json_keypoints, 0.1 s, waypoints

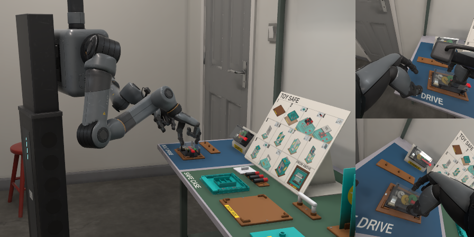R 415 -245 57, 3 1 -100, 87 -48 2, 27, tips 17 17 124, 26 76 125, 6 45 63, -13 42 57. L 393 -109 89, 9 -57 -82, -96 -26 7, 21, tips 17 -20 124, 26 -72 125, 6 -44 74, -13 -40 66. Base. Camera -514 -1567 508, 54 82 -21, 84 -55 0
{"right": {"points": [412.3, -245.4, 177.2, 394.9, -233.4, 56.8, 435.8, -256.1, 57.7], "thumb": [16.6, 17.0, 123.9], "index": [26.1, 75.7, 125.2], "middle": [5.6, 44.9, 63.4], "ring": [-13.5, 42.2, 56.6]}, "left": {"points": [382.0, -40.3, 186.4, 373.5, -114.2, 89.9, 413.2, -103.7, 87.2], "thumb": [16.7, -20.2, 123.6], "index": [25.8, -72.2, 125.2], "middle": [5.6, -43.5, 74.5], "ring": [-13.1, -40.0, 66.4]}, "base": [0.0, 0.0, 0.000]}

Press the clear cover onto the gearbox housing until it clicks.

{"right": {"points": [412.0, -244.8, 171.1, 401.3, -236.8, 50.8, 429.5, -252.7, 51.6], "thumb": [17.4, 28.5, 121.8], "index": [25.4, 65.0, 123.3], "middle": [5.6, 43.9, 64.6], "ring": [-13.4, 42.2, 56.5]}, "left": {"points": [382.6, -41.1, 186.5, 373.4, -115.3, 90.3, 414.0, -104.4, 87.3], "thumb": [16.9, -20.1, 123.6], "index": [25.6, -72.3, 125.2], "middle": [5.6, -43.8, 73.8], "ring": [-13.3, -40.7, 65.7]}}
